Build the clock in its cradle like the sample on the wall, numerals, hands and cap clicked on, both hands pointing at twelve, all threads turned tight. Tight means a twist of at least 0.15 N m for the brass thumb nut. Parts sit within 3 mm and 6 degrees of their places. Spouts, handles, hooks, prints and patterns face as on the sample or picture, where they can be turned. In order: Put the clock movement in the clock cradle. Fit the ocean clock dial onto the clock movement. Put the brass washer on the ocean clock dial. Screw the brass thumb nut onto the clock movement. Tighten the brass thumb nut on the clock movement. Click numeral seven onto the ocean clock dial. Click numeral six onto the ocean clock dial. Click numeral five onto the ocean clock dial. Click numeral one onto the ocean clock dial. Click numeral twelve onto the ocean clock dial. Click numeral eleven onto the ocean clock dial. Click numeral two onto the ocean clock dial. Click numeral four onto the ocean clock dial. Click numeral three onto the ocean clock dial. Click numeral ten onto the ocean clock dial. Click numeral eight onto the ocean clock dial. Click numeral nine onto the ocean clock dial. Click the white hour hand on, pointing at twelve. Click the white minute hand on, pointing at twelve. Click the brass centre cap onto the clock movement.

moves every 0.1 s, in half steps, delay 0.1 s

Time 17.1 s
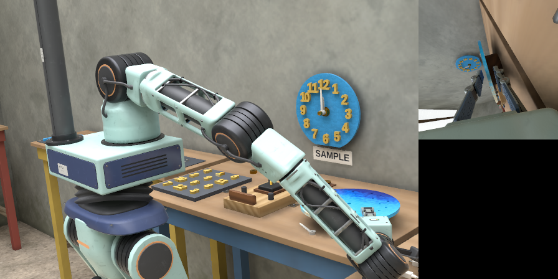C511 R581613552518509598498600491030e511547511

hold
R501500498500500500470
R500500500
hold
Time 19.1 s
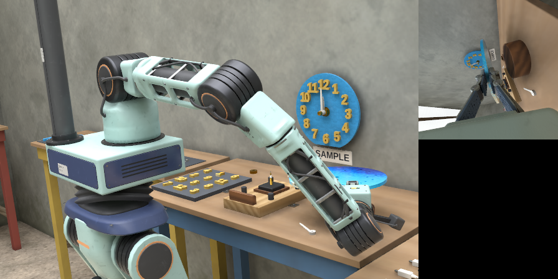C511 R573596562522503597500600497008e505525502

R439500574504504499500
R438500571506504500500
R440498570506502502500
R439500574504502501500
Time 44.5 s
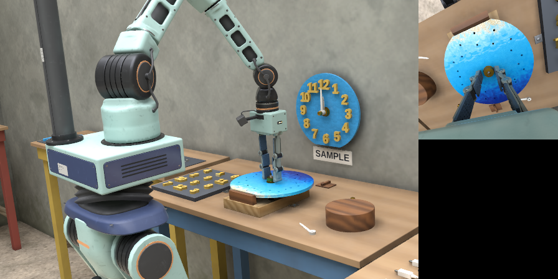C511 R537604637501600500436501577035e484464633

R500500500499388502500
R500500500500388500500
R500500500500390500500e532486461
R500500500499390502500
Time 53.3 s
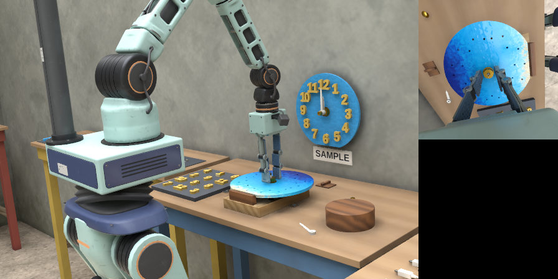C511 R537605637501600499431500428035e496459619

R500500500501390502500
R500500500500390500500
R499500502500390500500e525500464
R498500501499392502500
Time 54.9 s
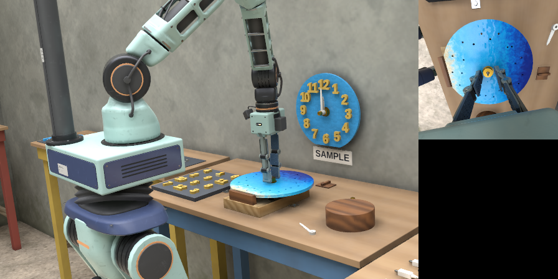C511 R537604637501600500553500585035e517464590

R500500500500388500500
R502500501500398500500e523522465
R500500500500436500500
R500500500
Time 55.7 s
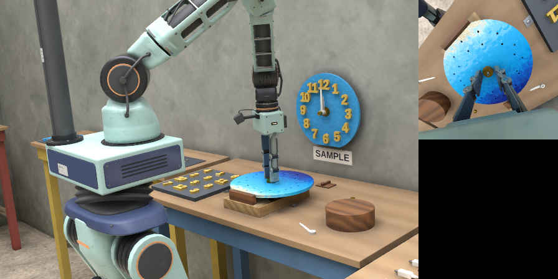C511 R537604637501600500475501597035e522469581

hold
hold
hold
hold
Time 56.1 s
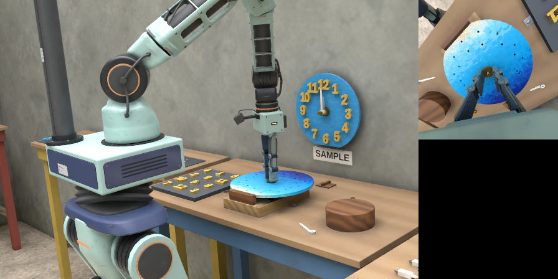C511 R537604637501600500475501597024e522469581

R500500500500508500494
R501500498500548500500
R501502498500588500500
R501502498500608500500
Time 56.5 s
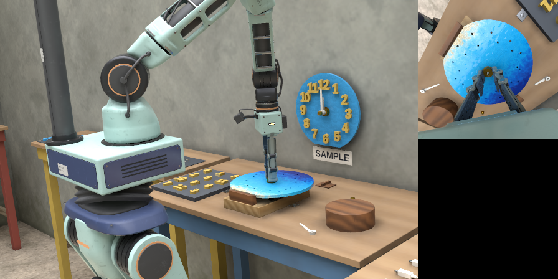C511 R537604637501600500499500600023e522468582

R501502498500612500500
R501502498498610499500
R501502498498610499500
R499502498498608499500
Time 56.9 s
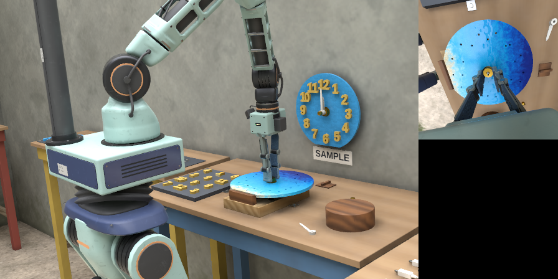C511 R537604637500600500573500568023e516464590

R499502498498610499500e478488533
R499502498498610499500
R499502498498612499500
R499502498498610499500
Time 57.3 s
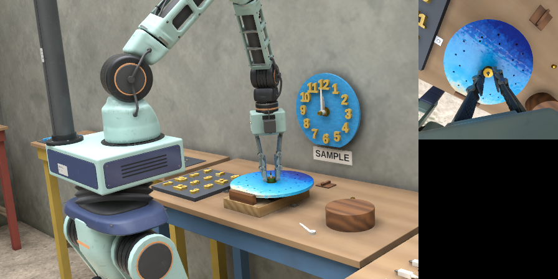C511 R536604637501600501600499491023e511461597

R499502498498610499500
R499502498498610499500
R499502498498610499500
R501502498498610499500
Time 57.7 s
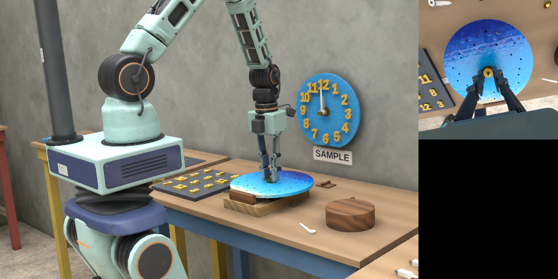C511 R536604637501600500559500419023e506459605

R501502498498608499500
R501502498498608499500
R501502498498608499500
R501502498498612499500
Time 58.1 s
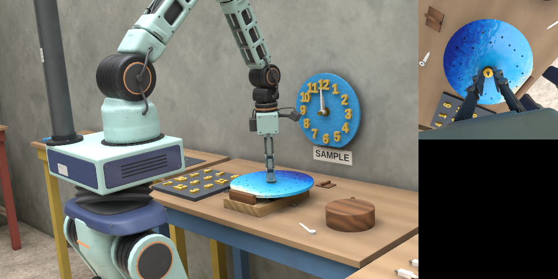C511 R536604637501600500480500402023e501459612

R501502498498608499500
R501502498498610499500
R502502499498610499500e478506531
R502502499498608499500
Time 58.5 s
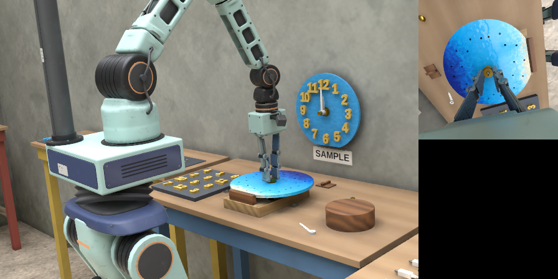C511 R536604637500600500414501450023e495459619

R502502499498608499500
R502502499498612499500
R502502499499610498500
R503502497499610498500
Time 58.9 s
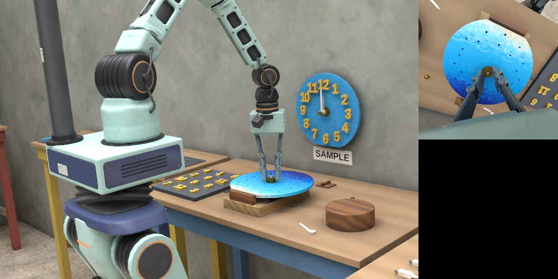C511 R536604637500600500404500530023e490461626

R503502497499610498500
R503502497498610499500
R503502497498602499500
R503502497499562498500
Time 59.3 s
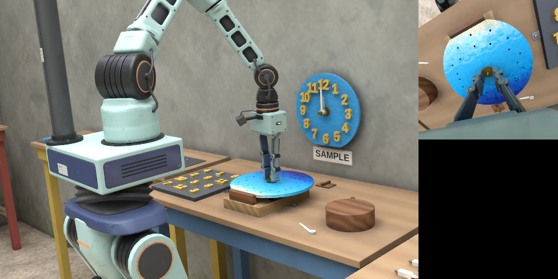C511 R536605637500600501457499590023e484464633

R503502497499524498500
hold
hold
R503502497498498499511
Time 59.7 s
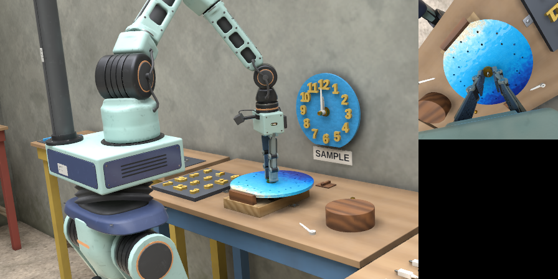C511 R536605637500600501476500597023e482466636

hold
R501502498
hold
R498500501500490500500
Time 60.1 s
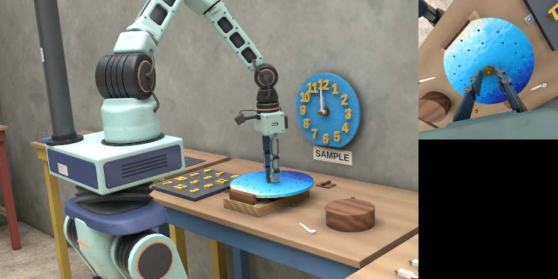C511 R537605637501600500476500597035e482466636

R498500499500452500500
R500500500500412500500
R500500500499396502500
R500500500499392502500
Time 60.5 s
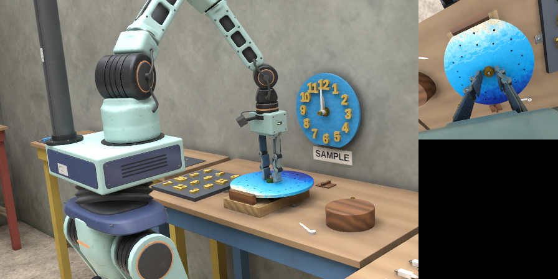C511 R537605637501600500436501577035e484464633

R500500500500390500500
R498500499500388500500
R500500500499388502500e533488459
R502500501499390502500
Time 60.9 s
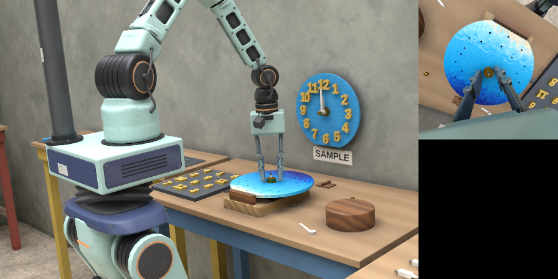C511 R536605637501600499400501503035e490461626

R500500500501392502500
R498500499502390501500
R500500500500390500500
R500500500499390502500
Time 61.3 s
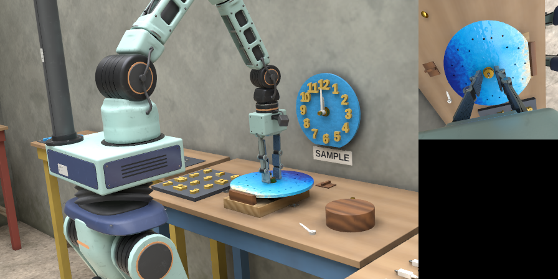C511 R537605637501600500430501428035e496459618

R500500500499388502500
R501500498500390500500
R500500500502390501500
R499500502499392502500
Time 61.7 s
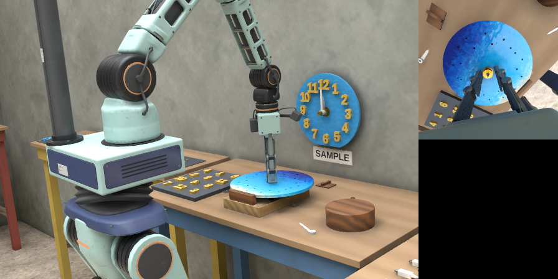C511 R537605637501600500508500400035e501459612

R500500500499390502500
R500500500499392502500
R498500499500392500500
R500500500502392501500
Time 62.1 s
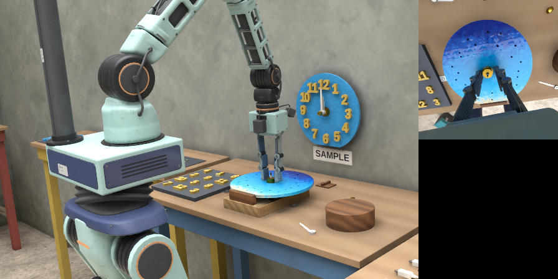C511 R537605637501600499579499439035e506460605

R500500500502390501500
R502500501500388500500
R498500499500388500500
R500500500499390502500
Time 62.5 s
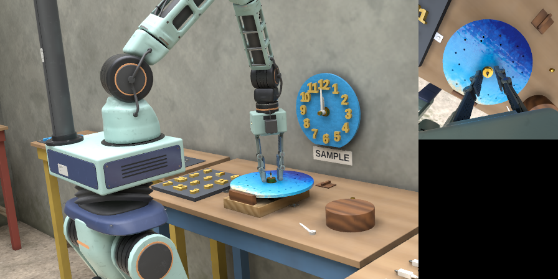C511 R537605637501600500598499518035e511461597

R500500500499392502500
R499500502500390500500e528518460
R500500500500390500500
R501500498502392501500
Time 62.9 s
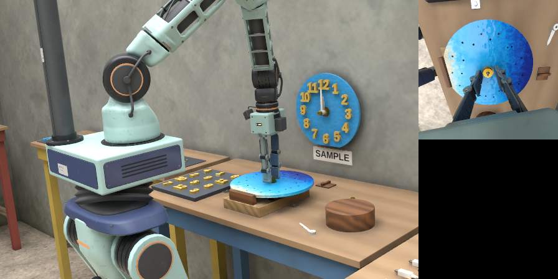C511 R537605637501600499553500585035e517465589

R500502500502392501500
R498502499500396500500
R500500500500436500500
R500500500500480500500
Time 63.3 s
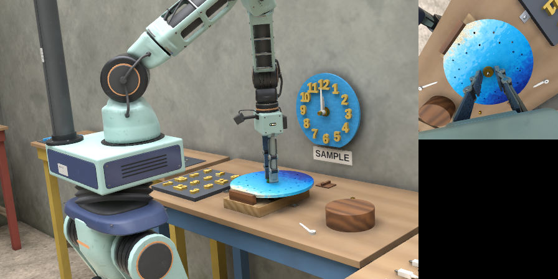C511 R537605637501600500479500598035e522469582

hold
hold
R500500500500500500484
hold
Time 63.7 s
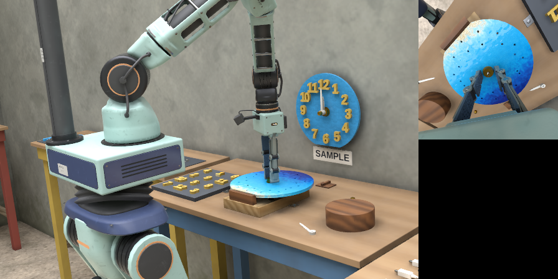C511 R537605637501600500475500597035e523470581

hold
hold
hold
R500500500500500500494
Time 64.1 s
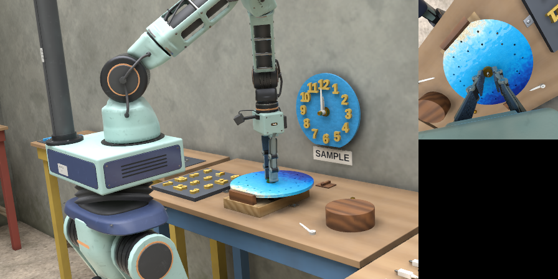C511 R537605637501600500475500597024e523470581

R500500500500508500500
R501500498500546500500
R501500498500588500500
R501500498500604500500
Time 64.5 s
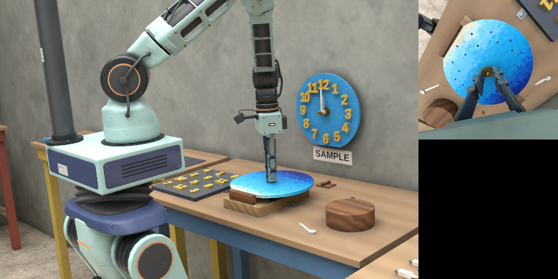C511 R537605637501600500498500600023e522469582

R501500498498610499500
R501500498498608499500
R499500498498610499500
R499500498498608499500
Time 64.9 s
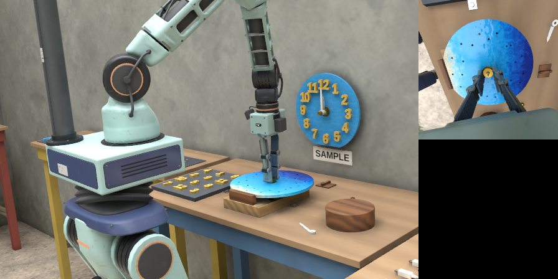C511 R537605637500600500572499569023e517464590

R498500499498608499500
R498500499498610499500e480490532
R500500500498610499500
R500500500500608500500
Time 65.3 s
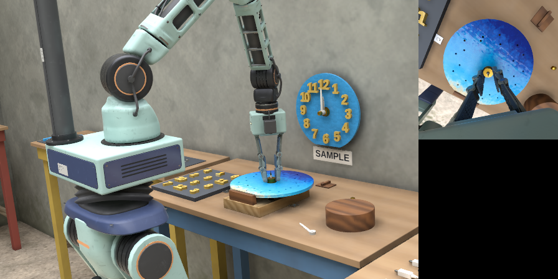C511 R536605637501600500600499492023e512461597

R500500500500606500500
R500500500498610499500
R500500500498608499500
R500500500500608500500
